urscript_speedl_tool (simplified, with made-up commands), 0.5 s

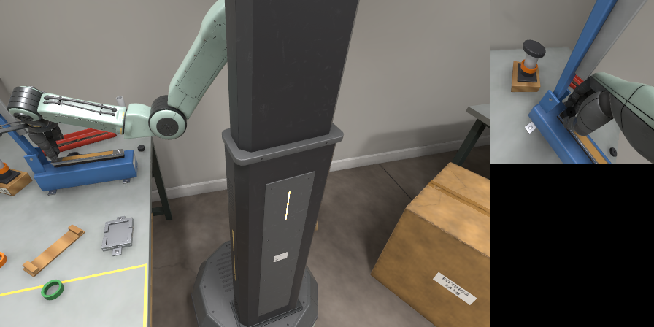R -630 584 745, 0 100 0, -55 0 84, 18, tips 20 37 149, 31 74 150, 8 73 150, -14 52 68. Base. Camera 1508, 0 65 76, 100 0 0

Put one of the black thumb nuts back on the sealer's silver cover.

speedl(in_tool([0.001, -0.001, 0.011, 0.00, 0.00, 0.72]), a=5)
rq_move(248)
set_thumb([0.000, 0.000, 0.000])
set_index([0.000, 0.000, 0.000])
set_middle([0.000, 0.000, 0.000])
set_ring([0.000, 0.000, 0.000])
set_base([0.000, 0.000, 0.000])
